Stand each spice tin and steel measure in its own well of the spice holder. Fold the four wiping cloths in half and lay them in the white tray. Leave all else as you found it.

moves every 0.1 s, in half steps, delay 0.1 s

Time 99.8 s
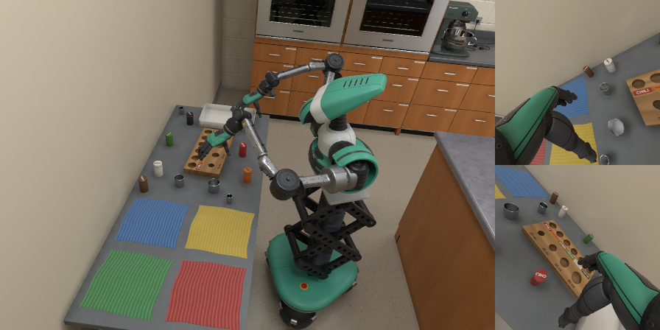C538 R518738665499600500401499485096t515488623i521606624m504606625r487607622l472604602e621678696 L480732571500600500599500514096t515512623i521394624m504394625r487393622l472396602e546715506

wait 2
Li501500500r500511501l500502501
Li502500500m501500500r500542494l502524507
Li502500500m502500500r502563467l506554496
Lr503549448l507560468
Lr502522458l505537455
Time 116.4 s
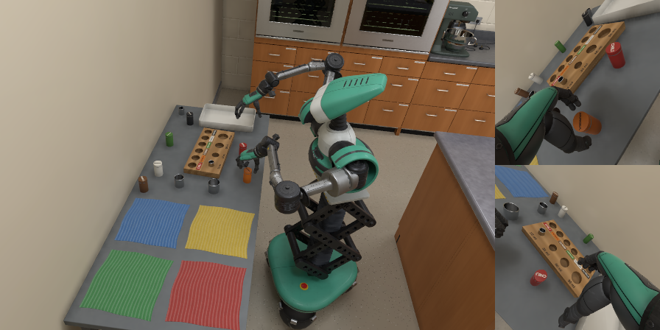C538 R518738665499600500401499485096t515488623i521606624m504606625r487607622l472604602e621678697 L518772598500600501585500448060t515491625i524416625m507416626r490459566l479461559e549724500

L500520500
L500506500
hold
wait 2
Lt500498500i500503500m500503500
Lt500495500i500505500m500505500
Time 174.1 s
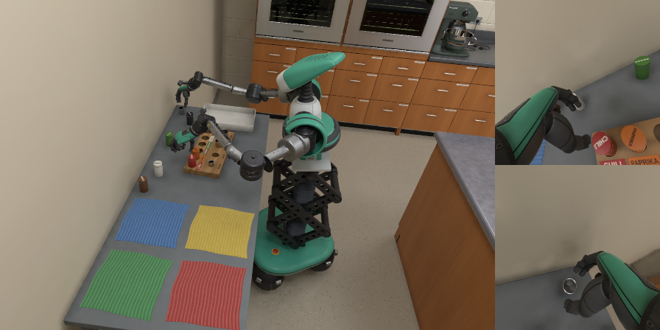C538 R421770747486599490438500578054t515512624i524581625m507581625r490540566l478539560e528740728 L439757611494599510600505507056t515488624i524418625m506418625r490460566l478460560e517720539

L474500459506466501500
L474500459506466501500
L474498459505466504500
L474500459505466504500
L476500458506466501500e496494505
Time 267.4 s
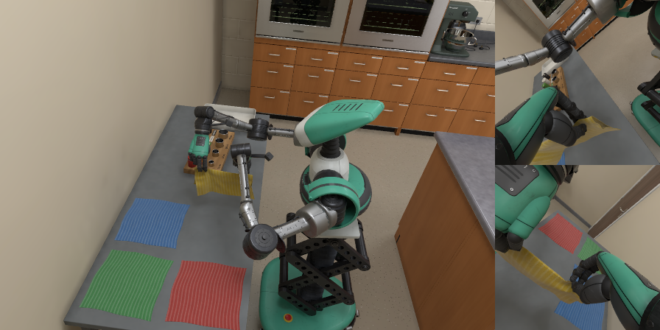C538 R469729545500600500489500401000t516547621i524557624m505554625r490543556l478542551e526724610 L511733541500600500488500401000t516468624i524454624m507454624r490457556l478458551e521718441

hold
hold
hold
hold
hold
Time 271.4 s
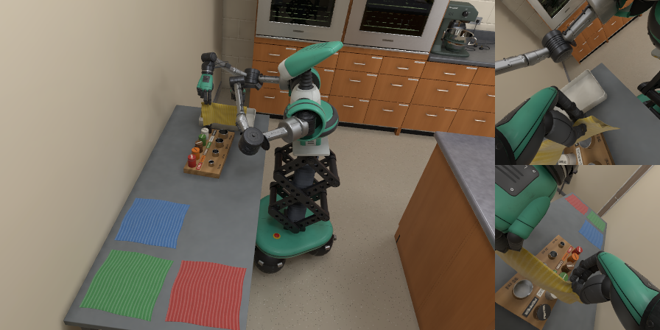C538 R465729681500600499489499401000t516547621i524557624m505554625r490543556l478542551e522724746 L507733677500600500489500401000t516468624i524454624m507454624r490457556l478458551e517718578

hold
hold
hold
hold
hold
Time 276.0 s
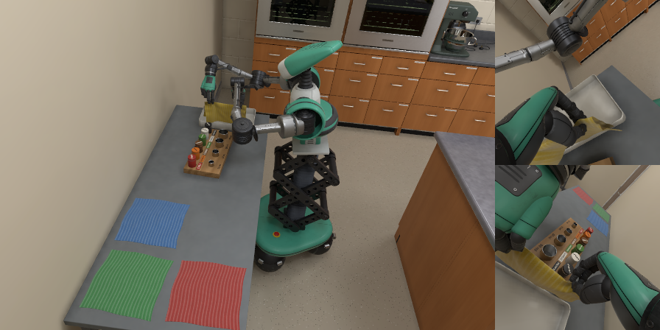C538 R467746712500600500489500401000t516547621i524557624m505554625r490543556l478542551e534736766 L509750709500600500489500401000t516468624i524454624m507454624r490457556l478458551e508722603

R502534513 L502534513
R501532512 L503534510
R502532513 L502532513
R502530516 L501530514
R503526520 L502526519
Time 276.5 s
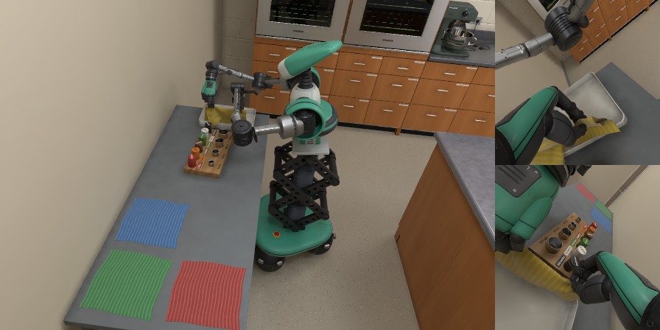C538 R468755716500600500489500401000t516547621i524557624m505554625r490543556l478542551e537740769 L509759712500600500489500401000t516468624i524454624m507454624r490457556l478458551e508727606

R504522525e516502518 L504522525
R504520529 L503520528
R504518532 L503518528e496498525
R504518532 L504516529
R503518530 L504516529
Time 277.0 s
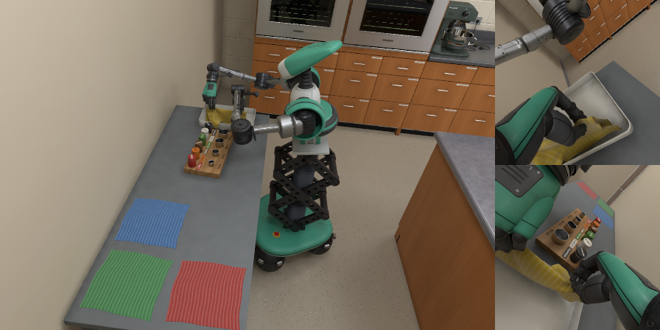C538 R468761723500600500489500401000t516547621i524557624m505554625r490543556l478542551e541742773 L510765719500600500489500401000t516468624i524454624m507454624r490457556l478458551e508729611

R503518530 L504518529
R506518531 L504518529
R506516531 L503516528
R506518531 L503516528
R504520529 L503518528
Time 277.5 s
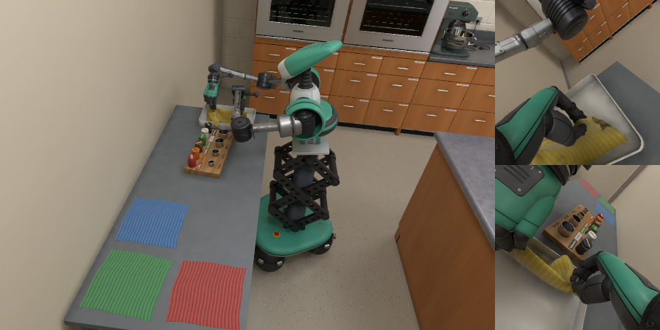C538 R469766732500600499489499401000t516547621i524557624m505554625r490543556l478542551e545743776 L511770727500600500489500401000t516468624i524454624m507454624r490457556l478458551e508730619

R502520529 L504520525
R501518524 L504518522
R503516520 L502516519
R504512515 L502512513
R503508510 L502508509
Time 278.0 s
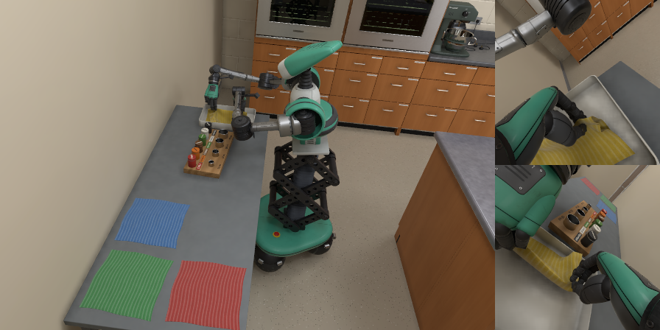C538 R470771738500600500489500401000t516547621i524557624m505554625r490543556l478542551e548744778 L511775733500600500489500401000t516468624i524454624m507454624r490457556l478458551e509732625

R501504504
hold
R500500500
hold
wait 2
R501502502 L500504503
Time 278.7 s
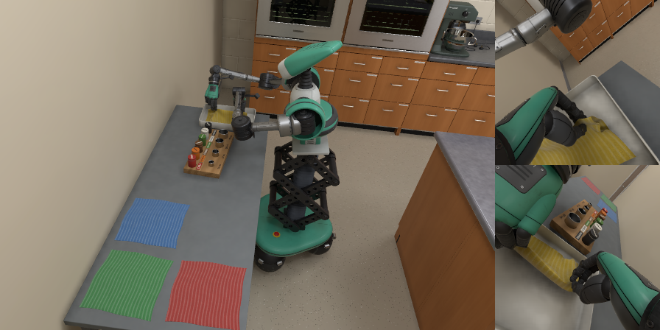C538 R470772739500600500489500401000t516547621i524557624m505554625r490543556l478542551e548745778 L512776734500600500489500401000t516468624i524454624m507454624r490457556l478458551e509733626

R502508506 L499508506
R502514513501502502500 L502512509
R502516516 L502514513498500501500
R502518516 L504516515
R503518518 L502516513
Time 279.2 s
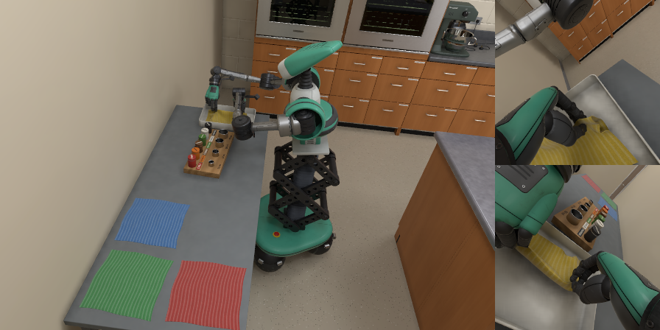C538 R471775742499600500488500401000t516547621i524557624m505554625r490543556l478542551e550745779 L512778736500600500489500401000t516468624i524454624m507454624r490457556l478458551e510734628

R503518518 L501516512
R503518518 L502514513
R502518516 L502512513
R502518516 L502512513
R502516513 L501510512
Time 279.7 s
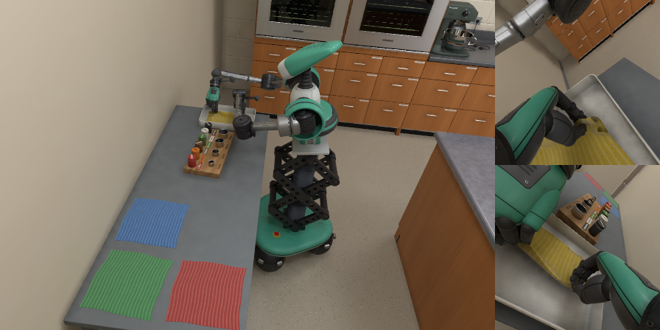C538 R471780747499600500488500401000t516547621i524557624m505554625r490543556l478542551e552746780 L512782740500600499489499401000t516468624i524454624m507454624r490457556l478458551e511735632

R501514512 L502508509
R502510509 L502506506
R502506506 L501506504
R501502502 L500502503
R500500500
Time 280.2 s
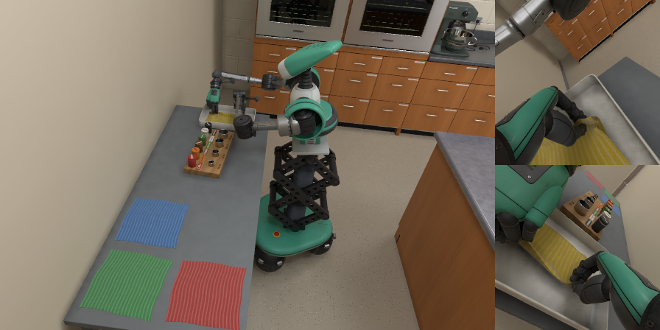C538 R472783749500600500488500401000t516547621i524557624m505554625r490543556l478542551e553747780 L512785742500600500489499401000t516468624i524454624m507454624r490457556l478458551e512737634

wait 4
R499500498
hold
hold
R502500499
hold
hold
Rm500489494 L501500502i498504498
R500498500t501508496i498495498m500494496r500499502l500499501 Lt500493498i500498500m499498499r500501502l500501501
Rt500493501i499503500m501505499r500499504l501498503 L502498503t500499500i502488502m500488501r500501503l500501503
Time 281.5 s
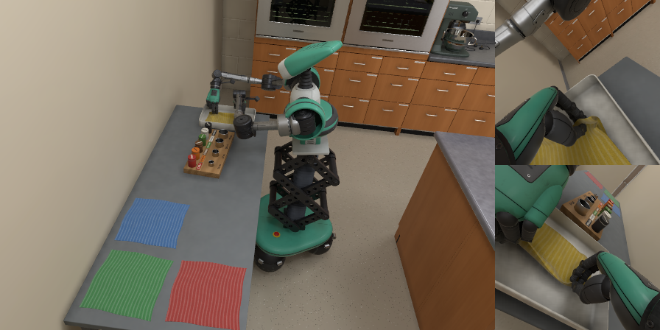C538 R472784749499600500488500401000t516547621i524557624m505554625r490543556l478542551e553747780 L512784742500600500489500401000t515469624i523455624m507454624r490457556l478458551e512737634

R501498502t499482503i500509501m501512500r500496507l501498507 L501496504t500503501i501484502m500485501r500502508l501503506
R501498502500498500500t498480503i501510501m501512501r500498507l501499504 L501496504502500499500t500506501i500482500m500484501r500501505l501502507
Rt499486502r500499505 L500498503m500489501
R500498500t500495501r500501503l500500502 Lt500502500m500494500r500500502
Rt500499500i500500501r500500502 L501498502l500500501
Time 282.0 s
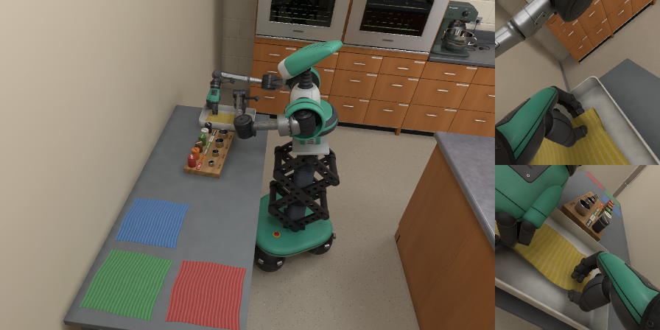C538 R472783749499600500489500401023t515528624i524566625m507566625r490540564l479540557e553747780 L513784743500600500489500401022t515472624i524436625m507436625r490459563l479461558e512737635

R500498500i500499500 Lr500500502
Rl500500501
Lr500501501
Lr500501501
hold
hold
L499500498
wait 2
L502500499
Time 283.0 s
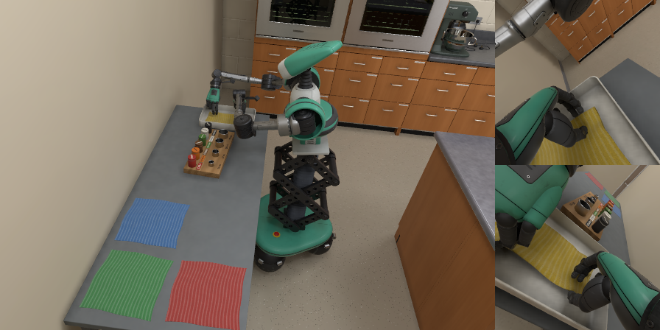C538 R472783749500600500489500401024t515527624i524566625m507567625r490540566l478539559e553747780 L513784743500600500489500401024t515473624i524434625m507433625r490460566l478461559e512737635

hold
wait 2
R500484500499500498500 L500484500
R499468498 L500468500e494474502
R501450494 L500448497e489456498
R502438489 L503436490e486446491
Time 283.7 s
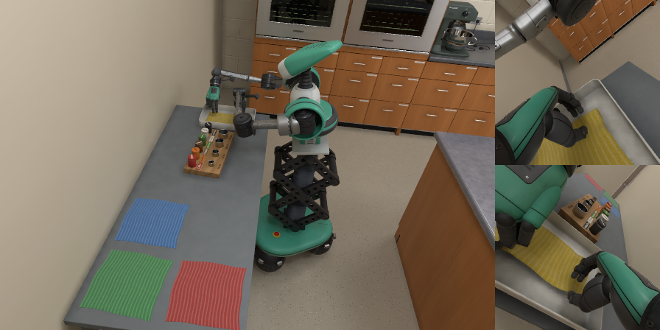C538 R471779749500600500489500401024t515527624i524566625m507567625r490540566l478539559e552746780 L513780743500600500489500401024t515473624i524434625m507433625r490460566l478461559e511734635

R501432484 L502432483e486452485
R500434480 L501432482
R502434476 L502432479
R502436476 L502434479
R503442480 L501440482497500500500
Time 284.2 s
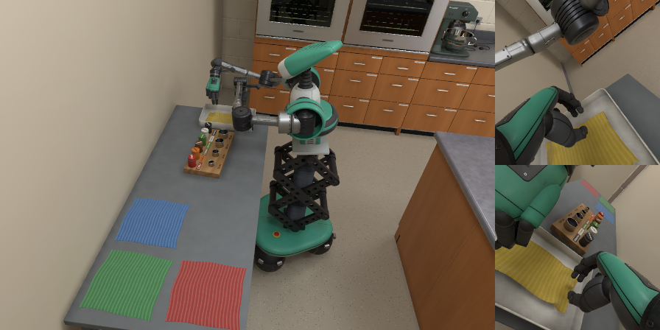C538 R472761744500600500489500401024t515527624i524566625m507567625r490540566l478539559e549741780 L513762738500600500489500401024t515473624i524434625m507433625r490460566l478461559e508723631

R501452484 L501450484
R500464487 L502462489
R500474490 L501472492
R501486494
hold
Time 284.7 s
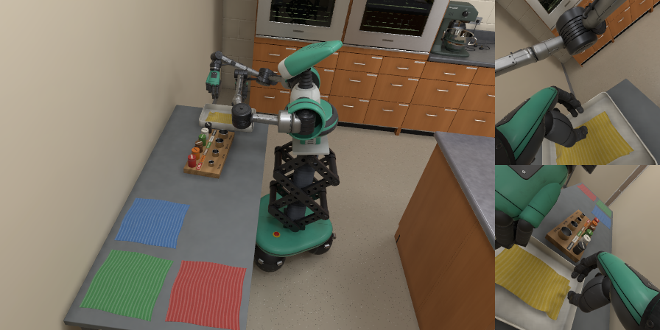C538 R472751741500600500489500401024t515527624i524566625m507567625r490540566l478539559e545738779 L513751735500600499489499401024t515473624i524434625m507433625r490460566l478461559e508718629

hold
hold
L500498500
hold
hold
L500498500
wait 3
R500498480t500494500i500507500m500506500e496496498 L500500480t500506500i500494500m500494500
R498498457t500488500i500512500m500511500e488498491 L498498457t500512500i500488500m500488500
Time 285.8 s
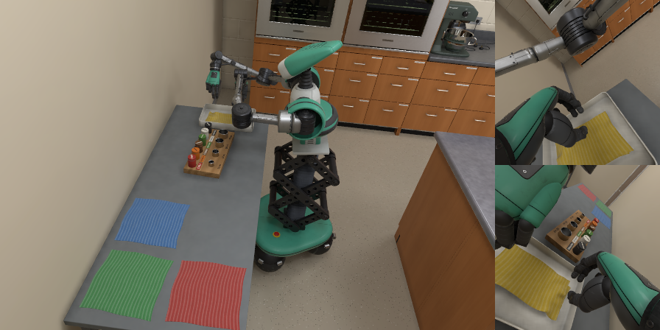C538 R472751741500600500489500401024t515527624i524566625m507567625r490540566l478539559e545737779 L513751735500600499489499401024t515473624i524434625m507433625r490460566l478461559e507718629

R493498428t500484500i500516500m500516500 L494498429502500499500t500516500i500484500m500484500
R492498409t500487500i500513500m500513500 L495498409t500513500i500487500m500487500e499506411
R493496400502500499500t500492500 L494498402t500508500e505504404
R493496400 L494498402500500500500e512506406
R494498402 L495500404e519510406
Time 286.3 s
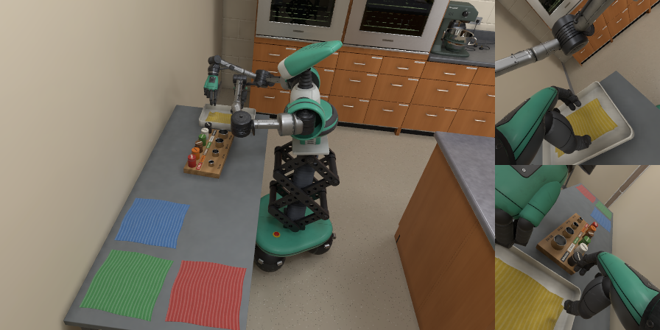C538 R470751722501600500489500401059t515510624i524584625m507584625r490540566l478539559e539738773 L511751716500600500489500401060t515490624i524416625m507415625r490460566l478461559e507719610

R493500403 L494500402500500500500e525510406
R491498402 L494500402e532508409
R493498400 L491500402e539508411
R494496402500502503500 L491498402e545504414
R494498402 L494498402e551504417
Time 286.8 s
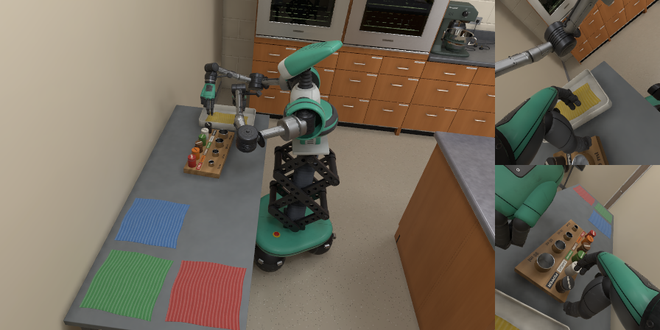C538 R468750695501600501489501401062t515508624i524585625m507585625r490540566l478539559e530738760 L509750691500600501489501401062t515492624i524415625m507415625r490460566l478461559e514722585

R493498403 L494498402502502499500e559502418
R492498406500500500500 L494498405
R494498415 L494498415
R495498426 L496500428
R496498445 L496500445
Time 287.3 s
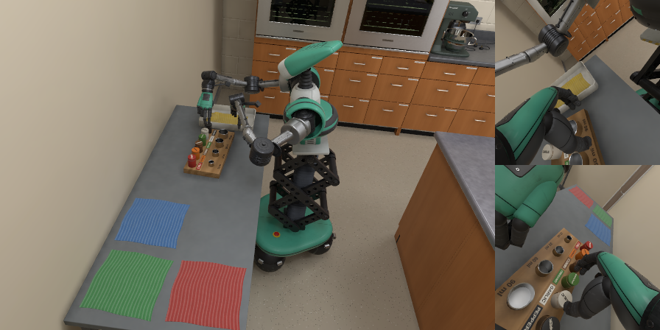C538 R466750670501600501488501401062t515508624i524585625m507585625r490540566l478539559e523735743 L507750665500600503489503401062t515492624i524415625m507415625r490460566l478461559e530722564

R498498464 L497498462
R500500483 L498498481
R499500496
L500500500
hold
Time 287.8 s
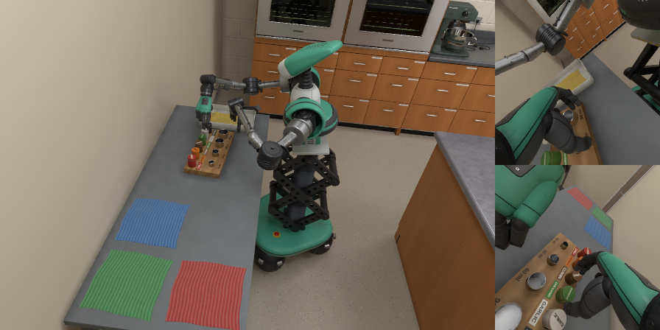C538 R465750661501600501488501401062t515508624i524585625m507585625r490540566l478539559e522734737 L507750657500600502488502401062t515492624i524415625m507415625r490460566l478461559e536722559

hold
hold
B500501500
B500504500
B499507500
B499511500
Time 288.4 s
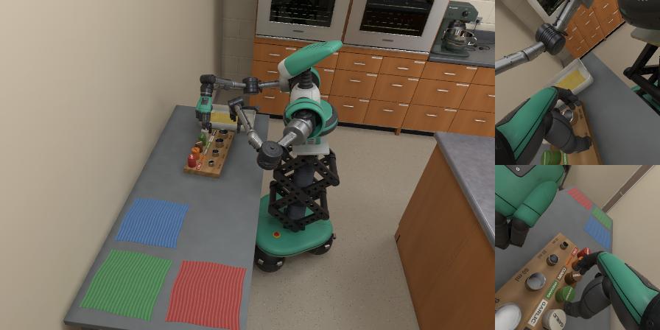C538 R465750661501600500488501401062t515508624i524585625m507585625r490540566l478539559e522734736 L507750656500600502488502401062t515492624i524415625m507415625r490460566l478461559e536722558

B499515500
B498519500
B498523500
B498526500
B497530500
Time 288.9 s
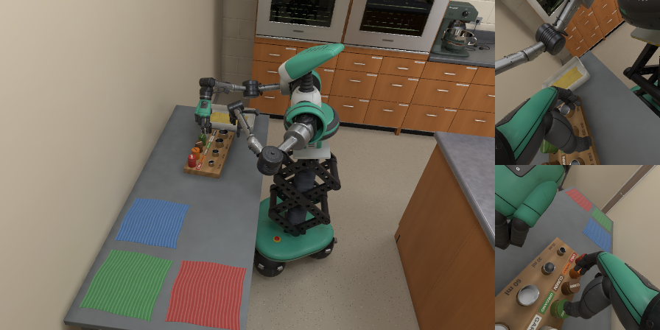C538 R465750651501600501488501401062t515508624i524585625m507585625r490540566l478539559e522734728 L507750646500600502488502401062t515492624i524415625m507415625r490460566l478461559e536722549

B496533500
B497536500
B497539500
B496542500
B496545500
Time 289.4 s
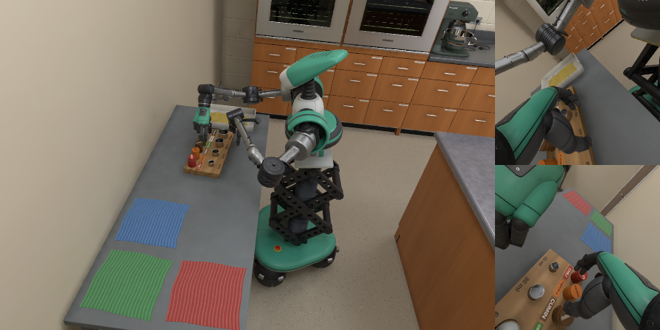C538 R464750632501600501488501401062t515508624i524585625m507585625r490540566l478539559e521734710 L506750627500600502488502401062t515492624i524415625m507415625r490460566l478461559e536722531

B496548500
B495550500
B495552500
B495554500
B495557500
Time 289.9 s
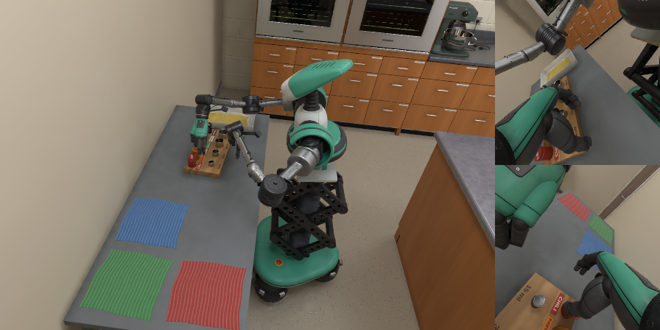C538 R464750605501600501488501401062t515508624i524585625m507585625r490540566l478539559e521734684 L506750600500600502488502401062t515492624i524415625m507415625r490460566l478461559e535722505

B495558500
B495559500
B495560500
B494561500
B494562500
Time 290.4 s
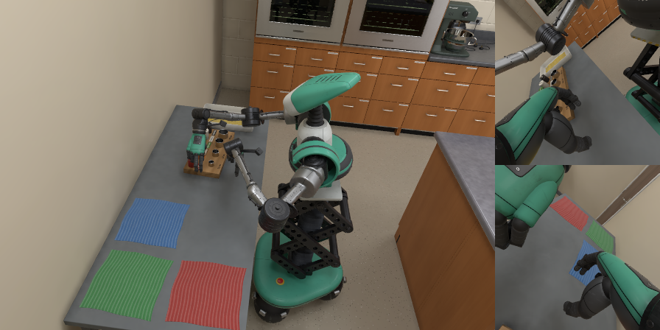C538 R463750573501600501488501401062t515508624i524585625m507585625r490540566l478539559e520734652 L505750569500600502488502401062t515492624i524415625m507415625r490460566l478461559e534722474

B494562500
B495562500
B494562500
B494562500
B494561500
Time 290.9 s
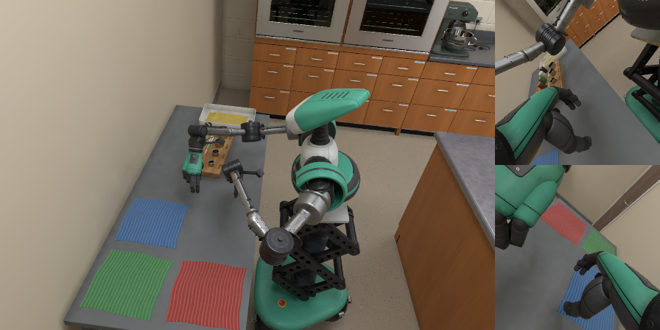C538 R463750540501600501488501401062t515508624i524585625m507585625r490540566l478539559e519734619 L504750535500600502488502401062t515492624i524415625m507415625r490460566l478461559e534722441

B495560500
B495559500
B495558500
B495556500
B495555500
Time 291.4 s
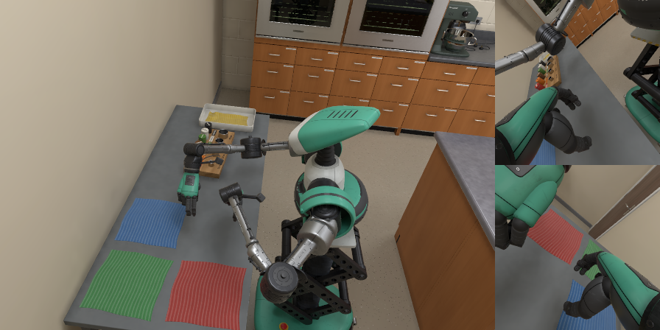C538 R462750508501600501488501401062t515508624i524585625m507585625r490540566l478539559e519734587 L504750503500600502488502401062t515492624i524415625m507415625r490460566l478461559e533722408

B495553500
B495550500
B496548500
B496545500
B496543500
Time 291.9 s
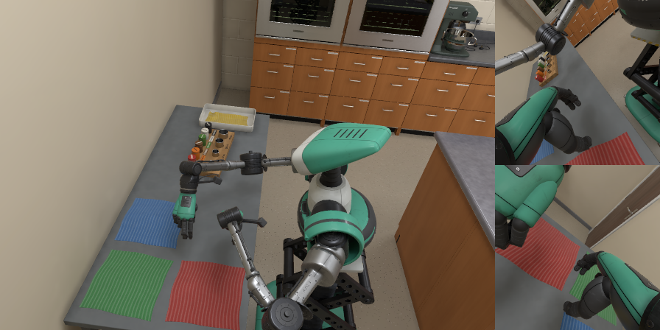C538 R461750481501600501488501401062t515508624i524585625m507585625r490540566l478539559e518734559 L503750476500600502488502401062t515492624i524415625m507415625r490460566l478461559e533722381

B496540500
B497537500
B497533500
B497530500
B498526500
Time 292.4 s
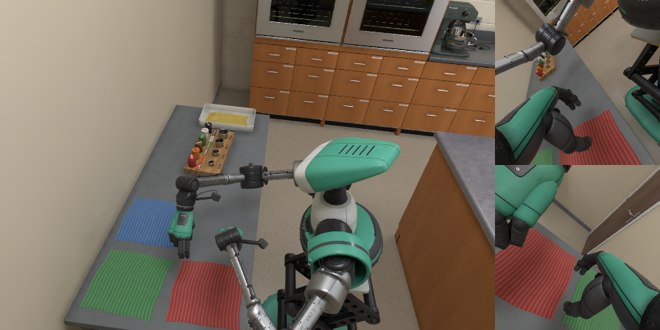C538 R461750460501600501488501401062t515508624i524585625m507585625r490540566l478539559e518734538 L503750456500600502488502401062t515492624i524415625m507415625r490460566l478461559e532722360

B498523500
B498519500
B498516500
B499512500
B500508500
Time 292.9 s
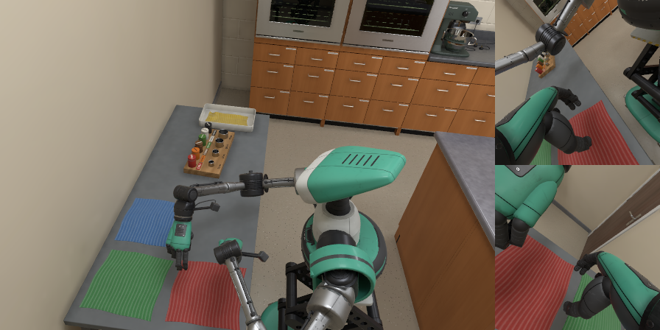C538 R461750450501600501488501401062t515508624i524585625m507585625r490540566l478539559e518734526 L503750445500600502488502401062t515492624i524415625m507415625r490460566l478461559e532722348

B500504500
hold
hold
hold
hold
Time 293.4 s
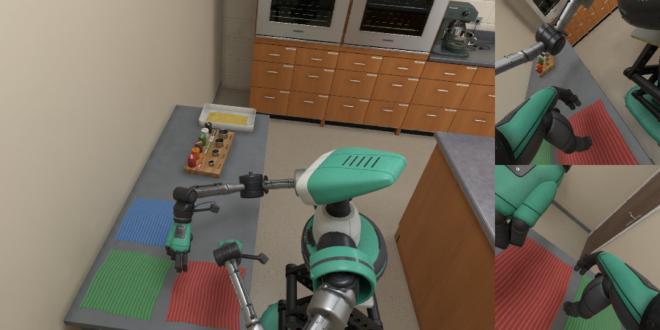C538 R461750449501600501488501401062t515508624i524585625m507585625r490540566l478539559e517734524 L503750444500600502488502401062t515492624i524415625m507415625r490460566l478461559e532722346

hold
R499512498 L499514498
R499528498 L498528497
R499544496 L498544494
R498554494 L497554492
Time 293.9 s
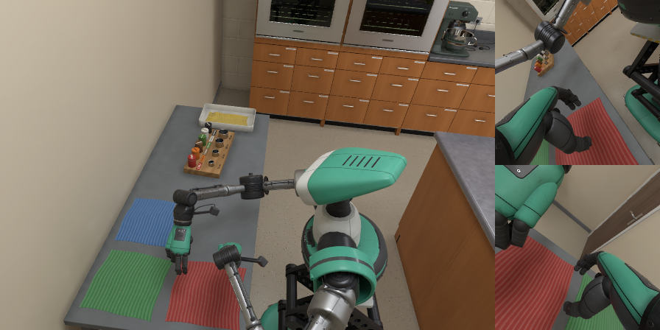C538 R461754448501600501488501401062t515508624i524585625m507585625r490540566l478539559e518735524 L502754443500600502488502401062t515492624i524415625m507415625r490460566l478461559e533723345

R498558494 L496558491
R498558494 L496558491
R496558495 L497560492
R496558495 L495560494
R499560496 L495558494
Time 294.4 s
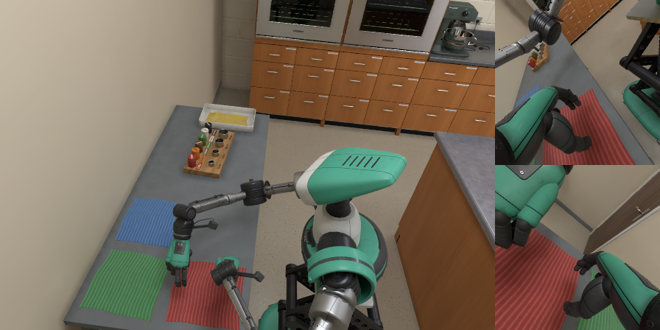C538 R460770447501600501488501401062t515508624i524585625m507585625r490540566l478539559e520742523 L501770441500600502488502401062t515492624i524415625m507415625r490460566l478461559e536727344

R499558496 L498556494
R500552497 L500552497498500501500
R502542499 L502544499
R500532500 L500532500e498502501
R501522502 L500522500
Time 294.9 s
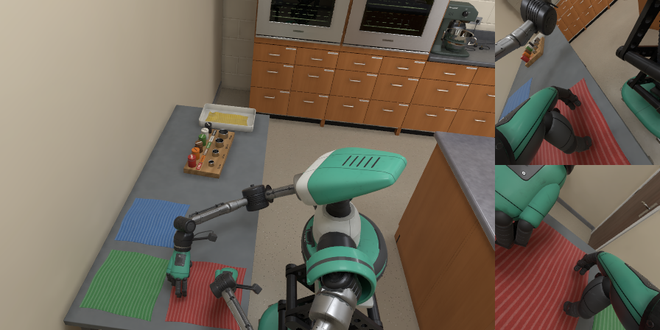C538 R459783446501600501488501401062t515508624i524585625m507585625r490540566l478539559e522748522 L500784440500600501489501401062t515492624i524415625m507415625r490460566l478461559e537731344

R501512502 L500510500
R500502500
hold
L500500500
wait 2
L501500502
R500498503
L501500502
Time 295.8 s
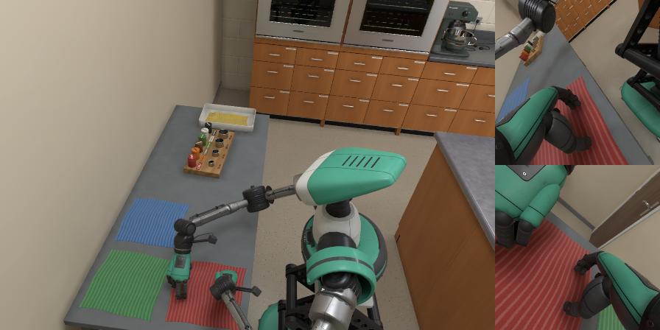C538 R459786446501600501488501401062t515508624i524585625m507585625r490540566l478539559e523749522 L500786440500600501488501401062t515492624i524415625m507415625r490460566l478461559e537731344

hold
hold
hold
R502502499 L500500500
R502504499 L500502500
R500506500 L500506500
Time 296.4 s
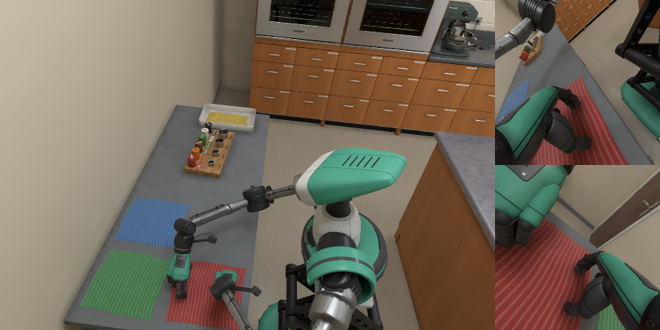C538 R459786446501600501488501401062t515508624i524585625m507585625r490540566l478539559e523749522 L500786440500600501488501401062t515492624i524415625m507415625r490460566l478461559e537731344

R500506500 L500506500
R500506500 L500506500
R500506500 L500506500
R501508502 L500506500
L502506499
